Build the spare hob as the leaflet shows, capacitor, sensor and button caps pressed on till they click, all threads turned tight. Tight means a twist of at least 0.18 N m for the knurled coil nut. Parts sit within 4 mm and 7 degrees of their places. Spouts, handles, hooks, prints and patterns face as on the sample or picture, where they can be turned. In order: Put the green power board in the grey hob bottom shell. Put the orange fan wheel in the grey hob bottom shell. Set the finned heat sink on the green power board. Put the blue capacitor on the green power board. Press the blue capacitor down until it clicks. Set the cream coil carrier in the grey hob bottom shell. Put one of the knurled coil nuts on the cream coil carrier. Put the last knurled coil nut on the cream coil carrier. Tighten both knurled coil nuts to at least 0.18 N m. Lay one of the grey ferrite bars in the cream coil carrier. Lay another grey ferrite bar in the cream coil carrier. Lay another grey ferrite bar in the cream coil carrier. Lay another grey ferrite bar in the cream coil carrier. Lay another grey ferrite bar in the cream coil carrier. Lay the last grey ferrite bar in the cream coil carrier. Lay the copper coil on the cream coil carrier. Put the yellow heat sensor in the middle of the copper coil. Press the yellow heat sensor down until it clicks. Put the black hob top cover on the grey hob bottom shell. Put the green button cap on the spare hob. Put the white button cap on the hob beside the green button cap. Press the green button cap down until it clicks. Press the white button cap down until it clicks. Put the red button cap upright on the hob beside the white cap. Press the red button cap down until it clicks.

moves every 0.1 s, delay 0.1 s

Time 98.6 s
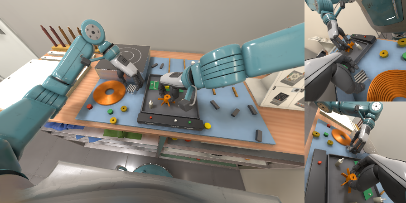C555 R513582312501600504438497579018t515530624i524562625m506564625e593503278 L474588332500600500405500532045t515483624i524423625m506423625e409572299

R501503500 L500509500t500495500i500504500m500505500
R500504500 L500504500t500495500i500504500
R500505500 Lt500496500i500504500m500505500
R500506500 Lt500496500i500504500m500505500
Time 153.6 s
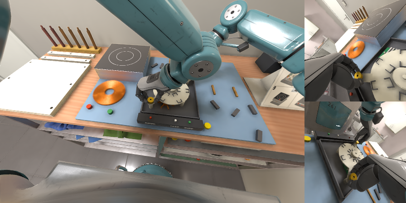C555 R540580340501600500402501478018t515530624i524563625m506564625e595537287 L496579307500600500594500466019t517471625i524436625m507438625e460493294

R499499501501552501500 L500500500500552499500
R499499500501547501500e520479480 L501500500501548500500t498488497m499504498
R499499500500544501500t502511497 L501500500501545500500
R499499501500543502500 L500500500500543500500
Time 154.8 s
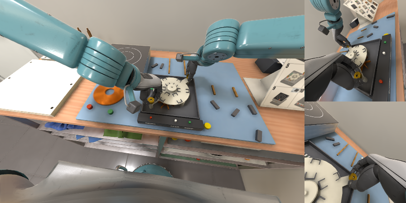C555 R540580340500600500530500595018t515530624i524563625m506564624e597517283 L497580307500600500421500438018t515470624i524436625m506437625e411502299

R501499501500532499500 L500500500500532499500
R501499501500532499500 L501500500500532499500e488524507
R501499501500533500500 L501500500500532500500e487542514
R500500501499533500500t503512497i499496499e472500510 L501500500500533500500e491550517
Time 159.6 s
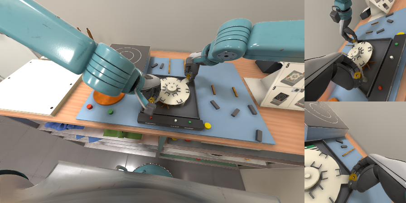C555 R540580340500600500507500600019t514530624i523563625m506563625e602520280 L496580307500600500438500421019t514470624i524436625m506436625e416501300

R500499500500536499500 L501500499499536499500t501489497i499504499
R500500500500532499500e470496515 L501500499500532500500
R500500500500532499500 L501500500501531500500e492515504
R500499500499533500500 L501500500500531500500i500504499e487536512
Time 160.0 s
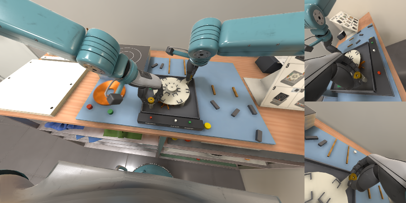C555 R540580340500600501559500581019t515530624i523563625m506563625e590518287 L496580307500600500406500467018t514469624i523436625m506436625e407502297

R500500501499533500500 L501500499500532500500e488546515
R500500501499533499500e470496509 L501500499500534500500e497549516
R500499500499540499500 L501500499500541500500
R500500500500549500500t502510497i500496499m500496498e461499509 L500500499499550500500t500491497
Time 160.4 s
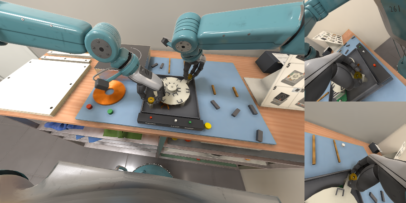C555 R540580340500600500589500545019t515530624i523563625m506563625e579518291 L496580307500600501401500512018t514470624i524436625m506437625e403519303

R501501500499555500500t501504499i500498499m500498499e457499507 L500500499499555500500t500496499i500501499m500502499
R500500500499555500500t500499500i500501500m500501500e458500504 L500500498500556500500t500501500i500499500m500499500
R500499500499538500500 L501500498500539500500t500501500m500499500
R499499499500517500500t501499500i500503500m500502500 L501500498500517500500t500502500i500498500m500498500
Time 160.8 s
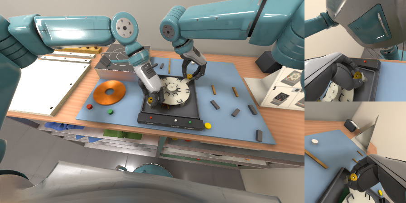C555 R541580341500600500596500473020t514528625i524563625m506564625e562518294 L496580307501600500436501577020t514471624i524436625m506436625e415530310

Rt501498500i500503500m500502500 L500500499t500501500i500497500m500497500
Rt500497500i500504500m500504500 Lt499501500i500497500m500497500
Rt500497500i500502500m500503500 Lt499501500i500499500
hold
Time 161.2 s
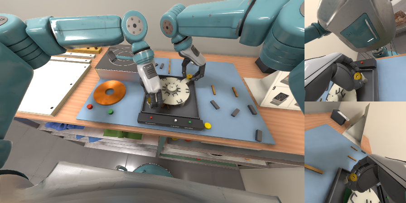C555 R540580341500600501591500459026t515526625i524567625m506567625e559519295 L497580307501600499448501586026t515474625i524433625m506433625e419531311

Ri500501500
Rt501500500 L501500501
hold
hold
hold
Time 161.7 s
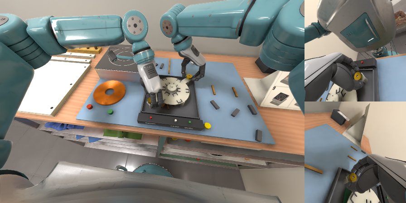C555 R540580341500600501591500459029t515524625i524569625m506569625e559519295 L497580307501600500448501585027t514475625i524433625m507432625e419531311

R501500500499477500500e509488497 L500500501500477501500t501501500
R501500501499454500500 L500500501500454501500i500499500m500499500
R500499499500445500500 L499499500501444500500
R499499499500446500500e533478487 L500499500501444499500i500499501e468472481
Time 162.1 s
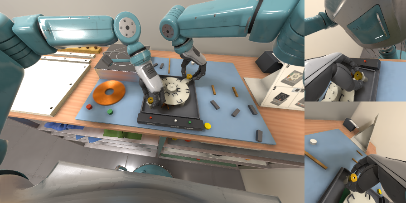C555 R541580341500600500599500490029t515524625i524569625m506569625e564514293 L497580307499600500424499565028t514475625i524433625m507432625e412529309

R500500500500452500500 L500500500500451499500
R500500500500459500500 L500500500499459499500e492467486
R500500500500463501500 L500500500499463499500
R500500500500464500500e530495487 L500500499499463500500e502484495
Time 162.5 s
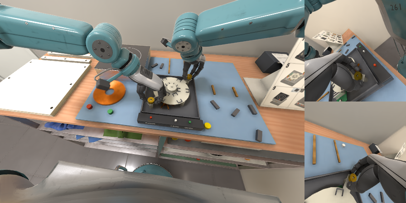C555 R540580341501600500582499557029t515524625i524569625m506569625e577508288 L497580307500600501400500499029t515475625i524431626m507431625e403517302

R500500499500464500500 L500499499500462500500
R500500500499463500500 L500499501500461500500
R501500500499457501500e537505482 L501499501500456499500
R501501500499451501500 L502500501500449499500
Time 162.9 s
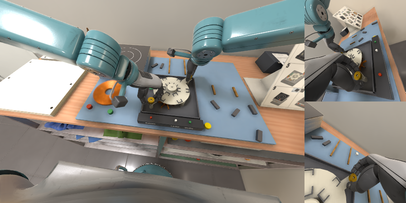C555 R540580341501600500540500591029t515524625i524569625m506569625e590507283 L496580307499600500415499447029t515475625i524432626m507431625e406511301

R501500499500451501500 L502499500500449499500
R501501500500453500500e526512485 L501500500500452500500
R500500501500456500500 L500500501500454500500
R500500501500459501500 L500500501500458501500
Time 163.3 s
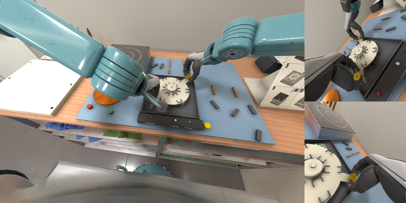C555 R540580340501600499472501596029t515524625i524569625m506569625e604512275 L497580307500600500470500404029t515475625i524432626m507431625e423508306

R500500501500461501500e512529500 L500500500500461501500e541495500
R500500501500461500500e508540506 L500501500500460500500
R500500500500457500500e501548511 L500500500500457500500
R501501500500454500500e490545517 L500500500500454500500
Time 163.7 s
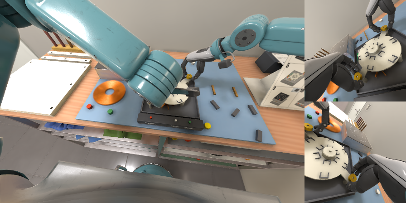C555 R540580341500600499424501564029t515524625i524569625m506569625e608523275 L497580307500600500530500405029t515475625i524432626m507431625e440506306

R501501499500449500500 L500500500500450500500e534491490
R500500500500446500500t500503500i500499500m500498500 L500501500500447500500t500497500i500503500m500502501e532485486
R499499500501447500500t500506500i500496500m500495500 L500500499500448501500t500494500i500506500m500504501e536469472
R499501500501450500500 L499501499499451501500i500506500m500505500e540459458
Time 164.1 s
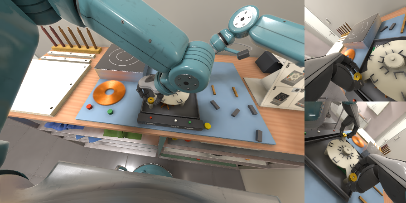C555 R541580341500600499400500498029t515525625i524569625m506568625e600536284 L497580307500600500586500449028t515475625i524432626m507431625e454503303

R500500500500475500500t500505500i500496500m500495500 L500498501500475499500t500499499i500501499m500501499e527469466
R499499500500516499500t499500500i500496501 L500498500500516499500t501495499i499501499m500501499e496493496
R500500500501545498500t500504499i500501500m500499499 L499500499499546500500t501491498i499503499m500504498e472512521
R500500500501555499500t501509497i500499499m500497498 L500500500500556500500t501488497i499505499m500505498e463518527
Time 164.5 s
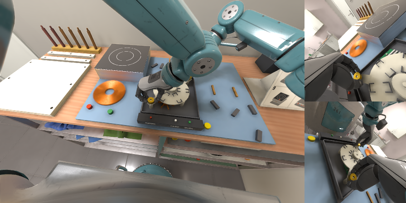C555 R540580341500600499405500468021t515528625i524564625m506564626e592537289 L497580307500600500597500477022t515472624i524436625m507434625e463492292

R500499500500554500500t502514496i499497498m500495497 L500500500501554499500
R499499500500550500500t502512497i499495499m500494498 L500500500501550499500t500488497i500505499m500505499
R499499500501546500500i499495499e517477482 L500500500500547500500
R499499500501544501500 L499500500500545500500
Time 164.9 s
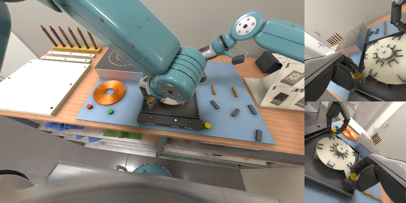C555 R540580341501600499410501543019t515530624i524564625m506564625e608533278 L497580307500600500553500415019t516471624i523438625m507436625e449496300

R499499500500543501500 L499500501500543500500
R499499500500543501500e495477499 L500500501500543500500
R499499501500545500500 L500500501500544500500
R499500501500547500500 L499500501500546500500e449512499
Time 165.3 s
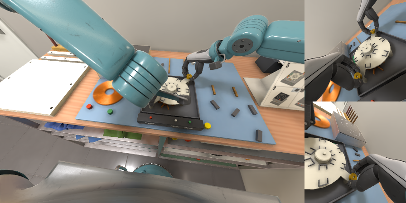C555 R540580340500600500452500588019t515530624i524564625m506564625e609523274 L497580307500600500491500400019t515471625i524438625m507437625e433496301

R500500501500550500500 L499501501500550500500e448514495
R500499501500552499500 L499501501500552500500
R500499501500547499500e464491522 L499501501499546500500
R500499501500538499500 L500501501499537500500
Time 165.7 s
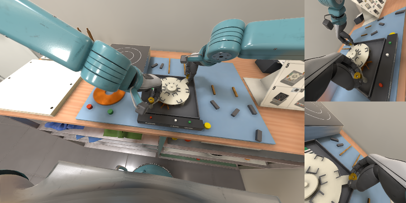C555 R540580340500600500521500598019t515530624i524564625m506564625e599518282 L497580307499600500428500431018t516471625i524438625m507437625e413501300

R500499501500532499500 L500500501499532500500
R500500501500531499500 L500500502500531499500e490511501
R500500501500532500500 L500501502500531499500e488529509
R500499501500533500500 L501501502500532500500e489544515
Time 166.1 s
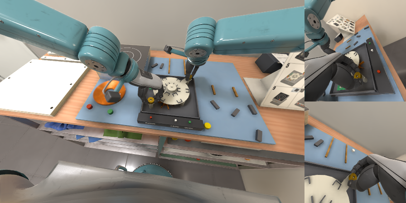C555 R540580341500600500566500576019t515530624i523564625m506564625e587517288 L497580307499600500403499474018t516471625i524438625m507436625e407504298

R500500501499533500500 L501501502499533500500e493549516
R500500501499538500500e469503510 L500500501499538500500e503550517
R501500500499546500500t503512497e462498509 L500501501500546500500
R501500500499553499500t502506499i500498500m500497499e456496507 L500501501500553500500t499494498i499503499m500502499
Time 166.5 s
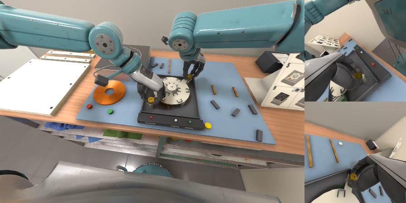C555 R540580341500600500594500535019t515530624i523564625m506564625e576518292 L497580307500600500403499524018t517471625i524438625m507437625e404522304

R501500500500556499500t499500500i500501500m500500501e457505508 L501501501499556500500t500501500i500501500m500501500
R500499500500532500500t499499500m500501500 Lt500502500i500499500m500499500
R500500500499488500500t500499500i500502500m500502500 L501500501500489500500t500502500m500499500
R500500499499456500500t501499500i500503500m500502499 L500500500500456501500t500502500i500499500m500498500
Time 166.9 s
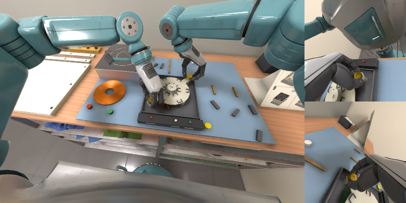C555 R540580340500600500595500470022t514528625i524565625m506565626e562519295 L497580307500600500438500579021t517472625i525436626m507436625e416531310

R499499499500445500500t501498500i500503500m500503500 L499499499500444500500t500503500i500498500m500497500e466478482
R500500500500448501500t500497500m500503500 L500500500500447500500t500503500i499497499m500497500e474465481
R500500499499456500500 L501499499500456499500
R500501499499462500500 L501499499499461499500t499501500i500498500
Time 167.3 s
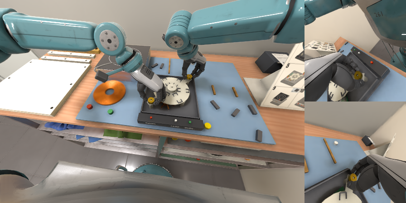C555 R540580341500600500592500538027t515526625i524568625m506567625e574513291 L497580308499600501402499520026t517475625i524433626m507433625e404522304

R499500500500464501500i500501500 L500500499499463500500m500499500
R500500500500464501500 L500500500500463500500i500499500e504492499
R501500500500463500500e530498485 L501500500500462500500t499500500
R500501500500460500500t501500500 L501500501500458499500
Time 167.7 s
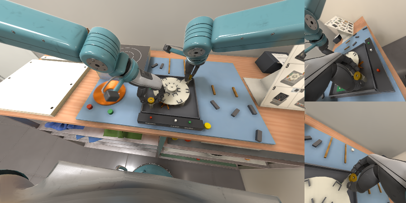C555 R540580341500600500559500581029t514524625i524568625m506568625e587511286 L497580307499600500406499466029t516476625i524431625m507432625e404513301

R500500500500454501500 L501499501500452499500
R501501499499451501500 L501500500500449499500e543487511
R501500500500453500500e528510482 L501499501500451500500
R500500500500455500500 L500499501500454500500
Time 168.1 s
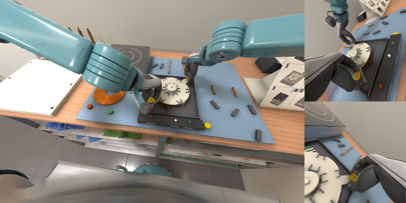C555 R540581340500600499497501600029t515524625i524569625m506568625e601514278 L497580307500600500447500415029t516476625i524431625m507431625e415510305

R500499501500458501500 L500499500501457500500
R501500501500460501500 L500501500500459501500
R501500501500461500500e507527502 L501501500500460501500
R500500501500458500500e502539508 L500500500500458500500
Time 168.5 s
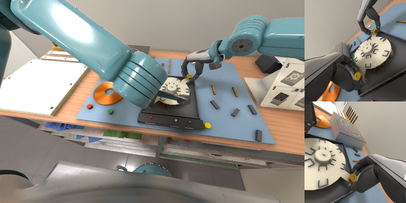C555 R540580340500600499440500580029t515524625i524569625m506568625e608520274 L497580307500600500508500400029t516476625i524431625m507431625e435507307

R500500500500455500500e493546515 L500500500500456500500e533500498
R500501499500451500500 L500501500500452500500e533494493
R500501499500447500500 L500501500500448500500e533486487
R499499500501446500500t500507500i500496501m500495500 L500500499500447500500t500494500i500504500m500505500e532477480
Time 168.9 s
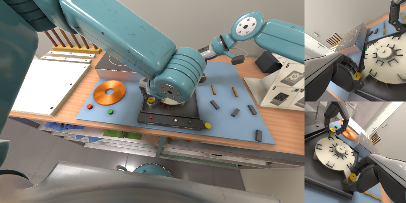C555 R540580340500600499404501527029t515524625i524569625m506568625e606535280 L497580307500600500567500426029t516476625i524431625m507431625e449506306

R499500500501449500500i500496501 L499500499499449501500e538462464
R500500500500454500500i500495500m500495500 L500499500500455500500m500505500e540461456
R500500500500471500500t500503499i500498499m500500499 L501498501501472499500t499500500i500504500m500503500e526477470
Rt500507498i500498499m500498499 L500499500500489499500t500498499i500499500m500502499
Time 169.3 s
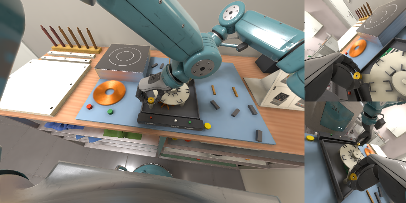C555 R540580340499600499410499456021t516528625i524565626m506564626e588538291 L497580307499600500599501490022t515472625i524435625m507435626e465493292

R499500500t500512496i499497498m500496498 Lt500493498i500501500m499505498
Rt500513496i499496498 Lt501489497i499502499m499506497
Rt500513496i499495499m500495498 Lt501494498i499502499m499504498
Lt501496499i500501500
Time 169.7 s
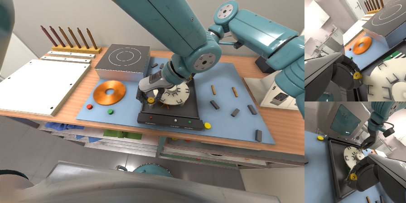C555 R540581340499600499415499448019t516530624i523563624m506564625e585537292 L497580307500600500600500500019t515470624i524436625m506435626e467491290

R499499500t499512497 Lt500495499i500501500m500505498
Ri500496499 Lt500493499
L499499499
Li500502499m500506498
Lt500492498
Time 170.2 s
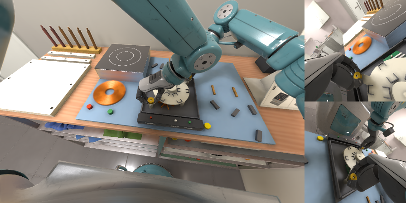C555 R540580340499600499415499448019t516529625i524563625m507564625e585537292 L497580307500600500600500499020t516471624i524436625m506436625e467491290

Lt500491497i499503499
Lt500492498i499502500
R499499500500512499500 L499500499500513500500e494500503
R499500501500534499500 L499500498500535500500t500490498e480505514
R500500500501550499500t499511497i499497499m500496499 L499499497500551500500t500489497i500503499m500506498e468514525
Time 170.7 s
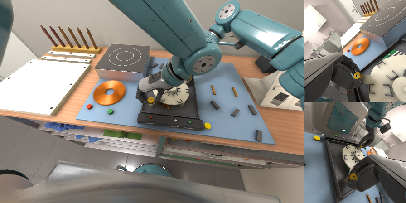C555 R540580340501600499409500459018t515529624i524562625m507563625e587537291 L497580307500600500599500486019t516471624i523436625m506437625e466491290

R500500500501556500500t500509498m500497500 L500499499500556500500t499488497i500504499e463518527
R500499501500554501500t501510497m499496499 L500499500500554500500t498489497i499506499
R500499501500550501500t501511497 L500499500500550500500
R499500501501546501500t501512497i499496499m499495498e516479483 L500499500500547500500t498489497
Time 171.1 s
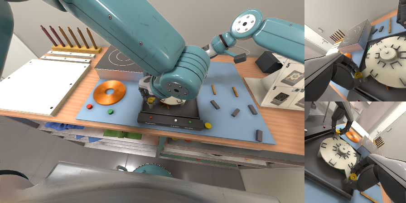C555 R540580340501600499406501535019t515530624i524563625m506564625e606535280 L497580307500600500560500420018t517470624i524436625m507437625e453496299

R499500501501544500500i499495499m500495498 L500500500500545499500
R499499500500544501500 L500500500500544499500
R500500501500545501500e494479501 L500500500500544500500
R500500501500546500500 L500500500500545500500
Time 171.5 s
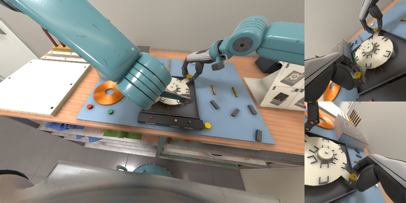C555 R540581340500600500446500584018t514530624i524563625m506563625e610527274 L497580307500600500498500400018t515470624i523436626m507436625e438496301

R500500501500547500500 L500500499500547500500t499491498i500504499
R500500501500550500500 L500500499500550500500t499493498i500503499m500505498e448514495
R500499501500552500500e465489523 L500500499499551500500t499491498i500504499m500506498
R500499501500546500500 L500500499499545500500t500490497i499504498m499507497
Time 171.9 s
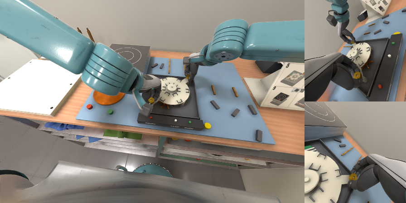C555 R540580340500600500513500599018t514530624i524563625m506564625e603521279 L497580307500600500434500425019t514470624i524436625m507436625e417500300

R500500500501537500500 L500500499500537500500t501489497i499505498
R501500500500532500500t503512496 L501500499500532500500
R501500500500531500500t503511497e473498513 L501500500500531500500e491512502
R500500500500532499500t502509498i500497499m500497499 L501499500500532500500e489531510
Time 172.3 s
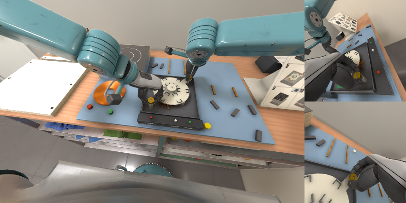C555 R540581341500600500563500578018t515530624i524563625m506563625e590519287 L496580307499600500405500469018t514469624i524436625m506436625e408502297

R500499500500532499500 L501499500500533500500t501491497i500503499m501506498e488545515
R500500500499532500500e472497509 L501500499500533500500t501489497i500504499e495550516
R501500500500538500500i499497499e469497508 L500500499500539500500e505549517
R501500500500546500500t502508498e463497508 L500500499500548500500t500488497i499503499
